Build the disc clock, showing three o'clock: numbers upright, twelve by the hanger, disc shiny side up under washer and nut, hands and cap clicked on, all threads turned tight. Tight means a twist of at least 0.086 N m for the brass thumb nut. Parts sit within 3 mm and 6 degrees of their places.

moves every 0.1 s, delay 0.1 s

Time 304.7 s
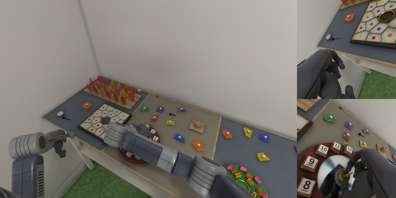C542 R487649343501600503569497572010t516529607i520564608m506544566r490542559l478541553e534611289 L404643330500600500538500407025t516481606i516425607m506456574r490460566l479461560e424635242

Rt503514493i502484491m500501499r499500499l500500499
R500502500
Rt503516492m500500498r500501498
R498502502500505500500i501483490l501501499
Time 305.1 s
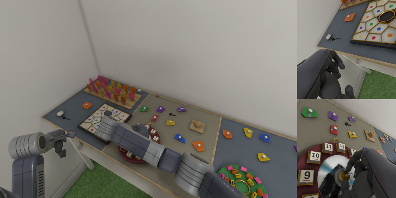C542 R487649342502600502584497555010t517529607i520563608m506545565r490542558l478541553e527608289 L405643330500600500538500407025t516481606i516425607m506456574r490460566l479461560e424635242

R498502503500519500500e496494504
R498502502499526500500t503517491i501482489
R499502500499518499500
hold
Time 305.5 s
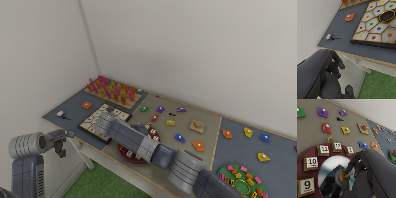C542 R487649342502600501594497535010t515529607i518564608m506544564r490543557l479542552e521603290 L405643330500600500538500407025t516481606i516425607m506456574r490460566l479461560e424635242

hold
hold
Rt503512495i501488494
Rt501503499i500497499
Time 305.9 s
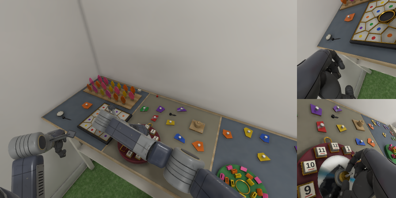C542 R487649342503600501595497530010t515529607i519563608m506544564r490543557l479542552e519602290 L405643330500600500538500407025t516481606i516425607m506456574r490460566l479461560e424635242

Rt500499500i500501500
Rt500497500i501503500
Rt499496501i500505500
Rt499495500i499507500m500500501r500500501l500500501
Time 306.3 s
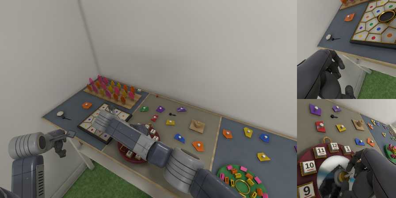C542 R487649342503600501596497529013t515527607i519565608m506544564r490543557l479542552e519602290 L405643330500600500538500407025t516481606i516425607m506456574r490460566l479461560e424635242

Rt501495501i499504500m500499505r500500503l500500503
Rt502498499m500499507r500498506l501498505
R497502501500493500500t502500499i499500499m500499507r500499504l500499503
R498502502500474500500m500500505r499500503
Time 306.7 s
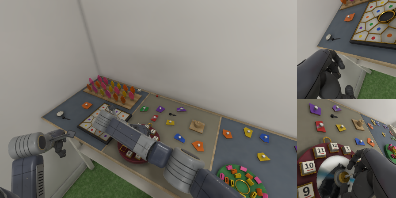C542 R487649342503600501595497531019t516522607i518570608m506543569r490542561l479541555e519602290 L404643330500600500538500407025t516481606i516425607m506456574r490460566l479461560e424635242

R499501502500457500500m500500504r500500502l500498503
R499501500500450500500r500500502e564527496
R498501500500449500500t500501500r500500502l501499503
R497501500500449501500r500500502
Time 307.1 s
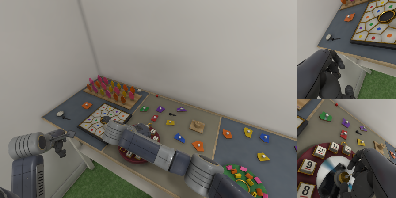C542 R487649343502600502559497581018t517523607i517570607m506543574r490542564l479539558e534611290 L404643330500600500538500407025t516481606i516425607m506456574r490460566l479461560e423635242

R497500501501449501500t501506500i501495501r500499502e562516485
R497500501501449500500t501511500i501491501
R498500501501455500500t501505498i501495498m500500499r500499500l500500499
R498500501500474501500t499496500i500497500m500501500r500499500l500500501
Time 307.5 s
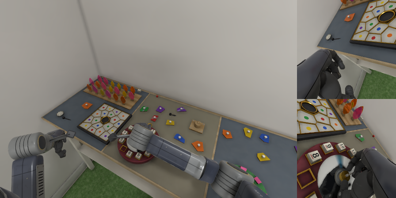C542 R487650343500600503487497599010t518529607i518564609m506543574r490541566l479539559e555616286 L404643330500600500538500407025t516481606i516425607m506456574r490460566l479461560e423635242

Rt499500498i500495498m500500499l500500499
R498501501i501495499m500500498r500500498
R499501500500505500500t500504499i501495498m500500497l500500498e510502495
R499501499500516500500t501505499i501494498r500500497l500501498
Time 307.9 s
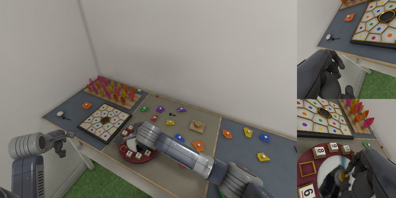C542 R487649343498600503474497596010t517528606i518563608m506543572r490540565l479539558e561616285 L404644330500600500538500407025t516481606i516425607m506456574r490460566l479461560e424635242

R499501499500523499500t501505498i501493497m500500498r500501498l500501498
R498502499500516499500t502506498i501492497m500500498r500501498l500501498
R498502500t502506497i501491496m500500498r500501498
Rt503507497i501490496
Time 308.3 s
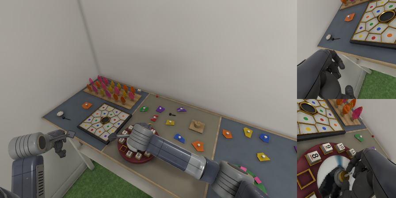C542 R487649343499600504497496600009t515529607i518563608m506544569r490541562l478540556e556616286 L404644330500600500538500407025t516481606i516425607m506456574r490460566l479461560e424635242

Ri502489495m500500499l501500499
R498502500500505500500t503508496m500500499r500500499
R498503500500519500500
R498503500500527500500t504509495i502488494m500500499r500500499l500500499
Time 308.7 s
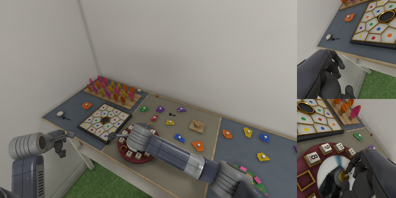C542 R487649343499600503503497600009t515529607i518563608m506544568r490541561l479540555e555616286 L404644330500600500538500407025t516481606i516425607m506456574r490460566l479461560e423635242

R497503500500519499500
Rt506511495i503487493m500501499r499501499
hold
Rt506512494i502486492m500500499r500501499l500500499
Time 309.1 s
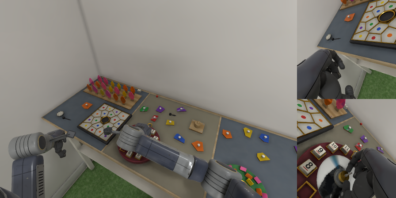C542 R487649343501600503525496597009t514529607i519563609m506544567r490542560l478540554e548615287 L404644330500600500538500407025t516481606i516425607m506456574r490460566l479461560e423635242

Rt504508496i501490495r500500499
Rt501502499i500497499r500499500l501500500
Rt500499500i501501500m500500501l500500501
Rt500497500i500503500r500500501
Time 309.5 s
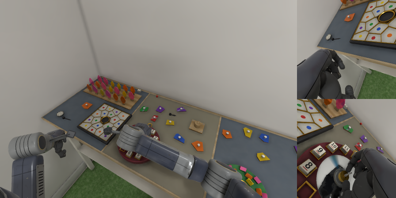C542 R487649343501600503525496597009t514529607i519563609m506544566r490541559l479540554e547615288 L404644330500600500538500407025t516481606i516425607m506456574r490460566l479461560e423635242

Rt500495501i500504500
Rt499494500i499507500m500500501r500500501
R499500500500500500500t501496500m500500503r500500502l500500502
Rt503499499i499503499m500499505r500500503
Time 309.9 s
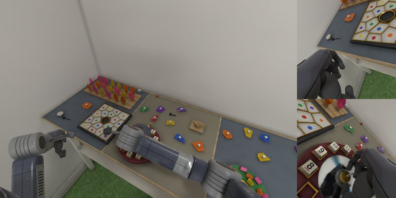C542 R487650343501600503525497597018t513524607i518569608m506544568r490541560l478540554e547615287 L404644330500600500538500407025t516481606i516425607m506456574r490460566l479461560e424635242

Rm500500505r500500503
Rl501500502
Rm500500502r500500502
Rr500500502
Rl500500501
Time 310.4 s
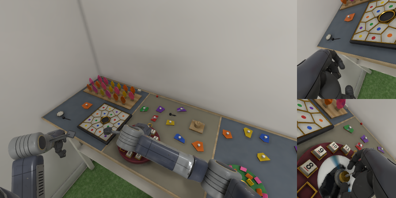C542 R487649343501600503525497597018t516523606i517570608m506544574r490541564l478540558e548615287 L404644330500600500538500407025t516481606i516425607m506456574r490460566l479461560e424635242

Rr500499501
Rr500499501l500499501
R498502501
hold
Rl501500501
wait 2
R500498500 L501499502500501500500t501496500i501505500
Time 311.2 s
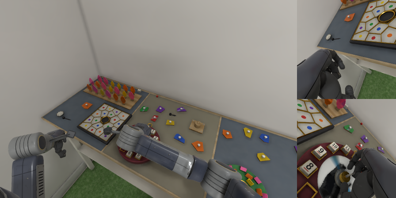C542 R487650343501600503525497597018t516524606i517570608m506543574r490540566l479539559e547615287 L404644330500600500538500407025t516481606i516425607m506456574r490460566l479461560e424635242

R504493500500499500500e518502498 L506496505500503500500e500501507
R514488499500497500500 L516496513501507499500i500505500e496500513
R526486498499494500500 L528497522501511499500t500498500i500504500e487497516
R540487497499491500500 L540500531501515500500
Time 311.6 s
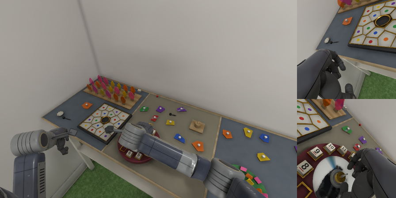C542 R490646343500600504523496597018t516524606i517570608m506543574r490540566l479539560e551615288 L408642333501600500533500405019t517477606i517430607m506456574r490460566l479461560e422635245

R551487497499489500500 L548503535501517499500t500497500
R557488496499487500500e557513463 L553505535501516499500t500499500i500502500
R559489495499486500500e555510458 L555505533502514499500t500494498i501507497m500500498r500500498l500500498
R560489495499487500500e549507455 L557505531502512500500t500499500i500502500m500501500r500500499l500501500
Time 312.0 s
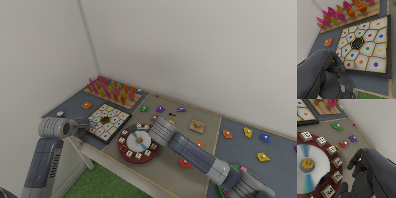C542 R511640342499600502507498600018t516524606i517570608m506543574r490540566l479539560e569619279 L428642348501600501510501401015t517475606i517433608m506456574r490460566l479461560e413631255

R560489496499487499500e543505455 L559504528502510500500i500498501m500500501r499500500
R561489496499487499500e538501457 L560504525502507500500r500500501l500500501
R560489496499487499500e533498459 L560505523502505500500
R554490496499489500500e527496464 L561505521502504500500
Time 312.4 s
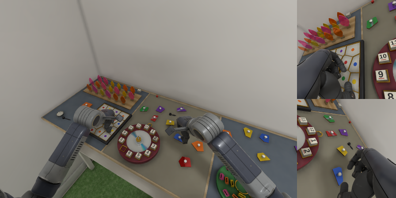C542 R538635340499600501487499599018t516524606i517570608m506543574r490540566l479539560e586620264 L454643361501600503495503400013t517473606i518433608m506457574r490460566l478461560e411626272

R545492497499490500500e522495471 L562505520502503500500
R531496498499493499500 L561505520501503500500
R518498498500496499500 L561504521501503500500
R507500499 L560504522502504500500e543476545
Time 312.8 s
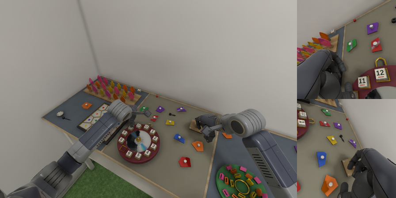C542 R557632339499600500472500596018t516524606i517570608m506543574r490540566l479539560e594617255 L481645370500600504489504401014t517474606i518433608m506456575r490460566l478461560e419620290

L560505523502505499500e547473540
L559505525502507499500e552471535
L557504526502508499500
L550505524502508499500
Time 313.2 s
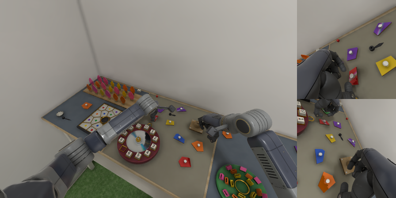C542 R560632338500600500471500596018t516524606i517570608m506543574r490540566l479539560e595617254 L509647380501600505482505402014t517474606i518433608m506456575r490460566l478461560e436611305

L541506521501507499500
L525506514501505499500
L512505507
L502503503
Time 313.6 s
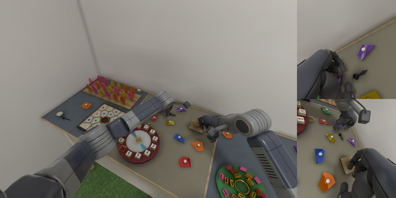C542 R560632338500600500471500596018t516524606i517570608m506543574r490540566l479539560e595617254 L527649389502600506472506404014t517474606i518433608m506456575r490460566l478461560e453602311

hold
hold
hold
L498506499
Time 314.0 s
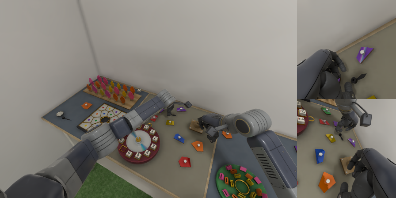C542 R560632338500600500471500596018t516524606i517570608m506543574r490540566l479539560e595617254 L529650390503600507472507404014t517474606i518433608m506456575r490460566l478461560e455601311

L498511499500501501500
L498516499
L498519500
L498516499
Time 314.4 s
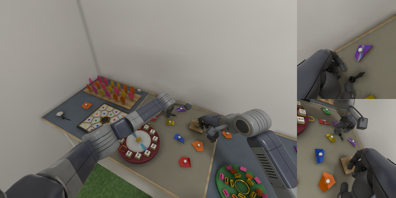C542 R560632338500600500471500596018t516524606i517570608m506543574r490540566l479539560e595617254 L529654391502600507471507405014t517474606i518433608m506456575r490460566l478461560e456602311

L498510499
hold
hold
Lt501496501i500504500
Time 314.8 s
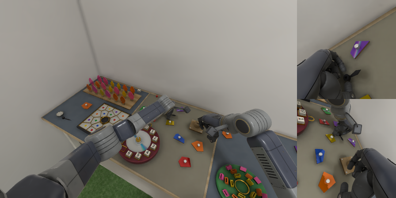C542 R560632338500600500471500596018t516524606i517570608m506543574r490540566l479539560e595617254 L529659391502600507471507405014t517474606i518433608m506456575r490460566l478461560e457602310

Li500505500
Li501505500
L497502498t500497500i500505500
Li500505500
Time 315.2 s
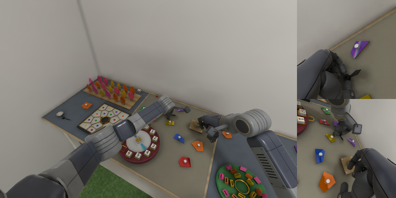C542 R560632338500600500471500596018t516524606i517570608m506543574r490540566l479539560e595617254 L529659391502600507471507405009t517470607i518437608m506456575r490460566l478461560e457602310

Lt500498500i500505500
Lt500497500
Lt501500500i500502499
Lt501498498i501504497m500500498r500500498l501500498
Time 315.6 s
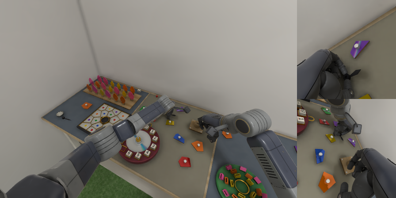C542 R560632338500600500471500596018t516524606i517570608m506543574r490540566l479539560e595617254 L529659391502600507471507405004t517468606i518441609m506456575r490460566l478461560e457602310

Lt501495497i501506496m500500497r500500497
Lm500500497l501500497
Lt500494498i501507497m500500497r500500497
Lt500497499i501505498m500500497r500500497l501500497
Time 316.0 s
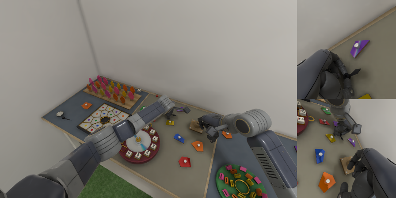C542 R560632338500600500471500596018t516524606i517570608m506543574r490540566l479539560e595617254 L529659391502600507471507405003t518467605i518442607m506456572r490460563l479461557e457603310

Lt500499500i501504499m500500497r500500497
Li501505498m500500497r500500497l500500498
L498500499t500497499i501506498m500500497r500500497l500499498
L498499499t500497498i501507497m500500497
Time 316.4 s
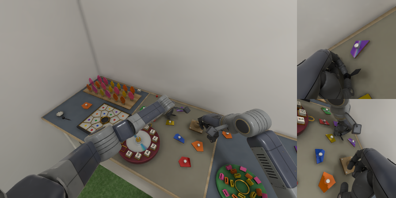C542 R560632338500600500471500596018t516524606i517570608m506543574r490540566l479539560e595617254 L529659391502600507471507405003t518467606i519441608m506456568r491460560l479461554e457602310

L498496498i501506497m500500497r500499498l500499498
L495490494t499499499i500504498m500499498l500499499
L490485489500501500500r499498500
L479484479500503500500i501504498m500500501e479507499
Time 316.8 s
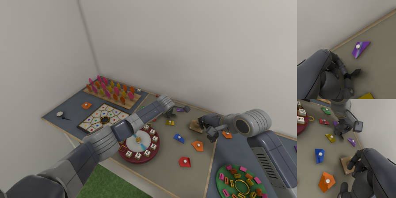C542 R560632338500600500471500596018t516524606i517570608m506543574r490540566l479539560e595617254 L528656390502600507471507405003t518467606i518442608m506456564r491459558l479459552e455603310

L469484468500504500500l500500501e466514493
L460484458500505500500t500498498i501505497e461520485
L455485453499505500500t500497498m500499499r500499499l500500499e461522478
L453486451499506500500t500496498i501506497m500499498r500499498l500499499e464521473
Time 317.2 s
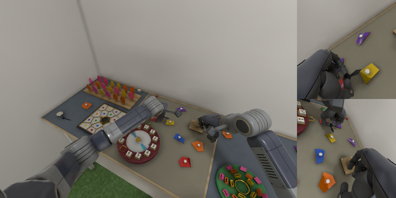C542 R560632338500600500471500596018t516524606i517570608m506543574r490540566l479539560e595617254 L514648375502600508465508407003t517467606i518442608m506456565r490458558l478459553e437611305

L453487450499506500500i501507497e468519470
L453488451499506501500t500495497l500499499
L454490453499506501500m500500499
L462493461498505501500
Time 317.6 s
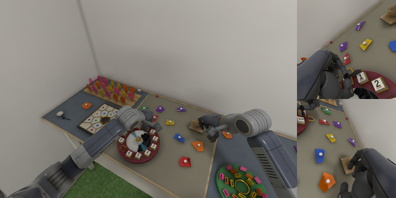C542 R560632338500600500471500596018t516524606i517570608m506543574r490540566l479539560e595617254 L495641355503600508457509410003t517467606i518442608m506455564r490457557l478458551e420622288

L471498471498504501500
L482504483
L490506492499501500500
Lt500496498r500500499
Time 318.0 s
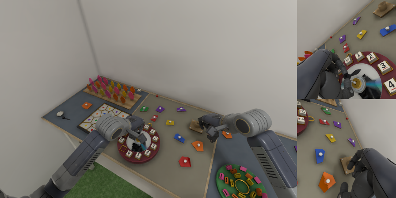C542 R560632338500600500471500596018t516524606i517570608m506543574r490540566l479539560e595617254 L485640344503600507453508412003t517467606i518442608m506455563r490457556l478458551e415628273

L497503498t500498499i501505498
Lt500499499i501504498m500500501r500500501l501501501
Lm500501502
Lr500501502l501501502
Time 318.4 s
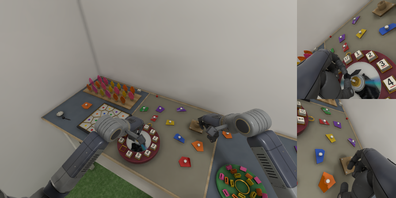C542 R560632338500600500471500596018t516524606i517570608m506543574r490540566l479539560e595617254 L485641344503600507453507412003t518467606i518442608m506455563r490457557l478458551e415629271

Lm500500502
L497501498
L497501497
Le500495513
L497502498
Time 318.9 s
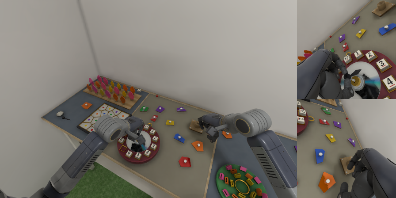C542 R560632338500600500471500596018t516524606i517570608m506543574r490540566l479539560e595617254 L485640343503600507453507412003t518467606i518442608m506455566r490458558l479459553e415629271

hold
hold
hold
L498502500499498500500
L497504500499497500500
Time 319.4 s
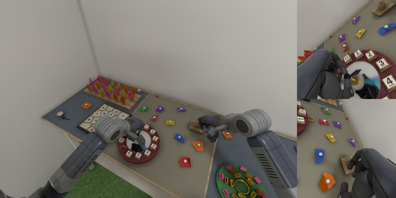C542 R560632338500600500471500596018t516524606i517570608m506543574r490540566l479539560e595617254 L485640343503600507453507412003t518467606i518442608m506455566r490458558l479459553e414628271

L497507500500498500500
L498509500500499500500
L498511500500499500500
L497512499
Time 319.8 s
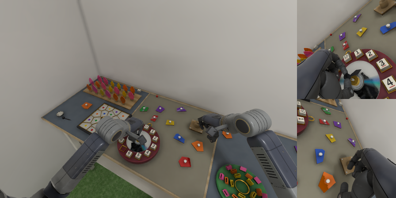C542 R560632338500600500471500596018t516524606i517570608m506543574r490540566l479539560e595617254 L485642344503600506456507410003t518467606i518442608m506455566r490458558l479459553e415629270

L497512498
L498510498
L497509499
L497507499
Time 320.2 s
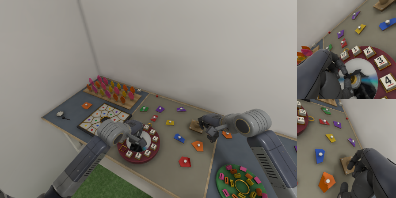C542 R560632338500600500471500596018t516524606i517570608m506543574r490540566l479539560e595617254 L485646344503600506457507410003t518467606i518442608m506455566r490458558l479459553e416630267

hold
L498503499
hold
hold
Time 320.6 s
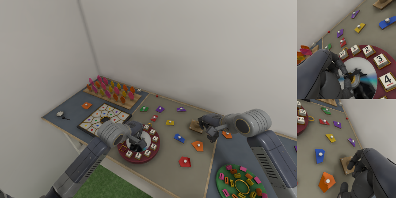C542 R560632338500600500471500596018t516524606i517570608m506543574r490540566l479539560e595617254 L485648344503600506457507410003t518467606i519442608m506455566r490458558l479459553e417631266

L498502499500502500500
L498502499500504500500
hold
Lt500499499i500503498
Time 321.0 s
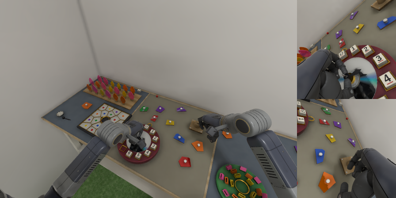C542 R560632338500600500471500596018t516524606i517570608m506543574r490540566l479539560e595617254 L485648344503600506454507412003t518467606i519442608m506455566r490458558l479459553e416630267

Li500501500
Lt500501500i500499500
Lt500503500i500498500
Lt500504502i500497500
Lt500504500i500497500
Lt500502500i500496500m500500501r500500501l500500501
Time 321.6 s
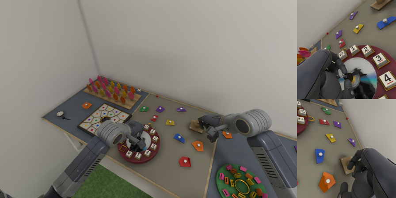C542 R560632338500600500471500596018t516524606i517570608m506543574r490540566l479539560e595617254 L485648344503600506454507412007t518470606i518439608m506455566r490458558l479459553e416630267

Lt500499499m500501505r500502503l500502503
Lm500500505r500503504l501502503
Lt500499500m500500505r500502504l501502503
L497501498m500500504r500500502l500500502
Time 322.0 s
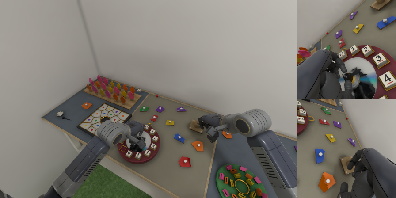C542 R560632338500600500471500596018t516524606i517570608m506543574r490540566l479539560e595617254 L485648344503600506454507412010t518470606i518435608m506456570r490460561l479461555e416630267

L497499498r500500502l500500502
L498497499r500500502
L498495499m500500501r500500502l500500502
L499495499
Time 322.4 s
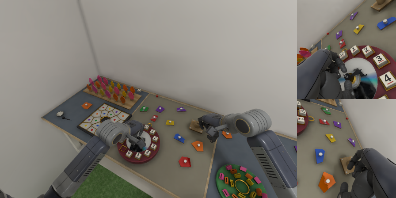C542 R560632338500600500471500596018t516524606i517570608m506543574r490540566l479539560e595617254 L485647344503600506454507412010t518470606i518435608m506456573r490461564l479461558e416630267

Lr500499501
Lr500499501
hold
Lt500495500i500506499
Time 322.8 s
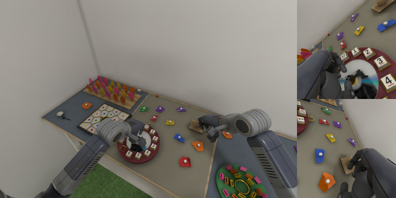C542 R560632338500600500471500596018t516524606i517570608m506543574r490540566l479539560e595617254 L485645344503600506454507412010t518470606i518435608m506456574r490460566l478461559e416630269

hold
Li500506500
Li500504500
Lt500499500
